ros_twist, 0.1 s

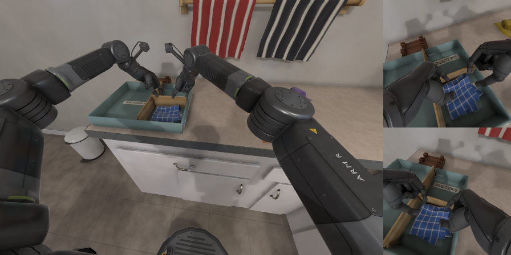R 629 171 121, -18 49 -85, 98 0 -21, 19, tips 15 23 125, 15 70 126, 6 44 74, -10 40 66, -21 39 60. L 629 254 121, -19 -44 -88, -98 0 21, 19, tips 15 -23 124, 15 -70 126, 7 -44 74, -10 -40 66, -21 -39 59. Base. Head 8 42. Camera 94 15 431, 71 10 -69, 14 -99 0

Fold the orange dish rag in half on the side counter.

right_twist: {linear: {x: -0.004, y: 0.009, z: 0.001}, angular: {x: 0.00, y: 0.00, z: 0.00}}
right_gripper: {position: 0.019}
right_thumb: {thumb_x: 0.000, thumb_y: 0.000, thumb_z: 0.000}
right_index: {index_x: 0.000, index_y: 0.000, index_z: 0.000}
right_middle: {middle_x: 0.000, middle_y: 0.000, middle_z: 0.000}
right_ring: {ring_x: 0.000, ring_y: 0.000, ring_z: 0.000}
right_little: {little_x: 0.000, little_y: 0.000, little_z: 0.000}
left_twist: {linear: {x: -0.005, y: 0.009, z: 0.001}, angular: {x: 0.00, y: 0.00, z: 0.00}}
left_gripper: {position: 0.019}
left_thumb: {thumb_x: 0.000, thumb_y: 0.000, thumb_z: 0.000}
left_index: {index_x: 0.000, index_y: 0.000, index_z: 0.000}
left_middle: {middle_x: 0.000, middle_y: 0.000, middle_z: 0.000}
left_ring: {ring_x: 0.000, ring_y: 0.000, ring_z: 0.000}
left_little: {little_x: 0.000, little_y: 0.000, little_z: 0.000}
cmd_vel: {linear: {x: 0.029, y: -0.062}, angular: {z: 0.00}}
head: {pan: 0.00, tilt: 0.00}
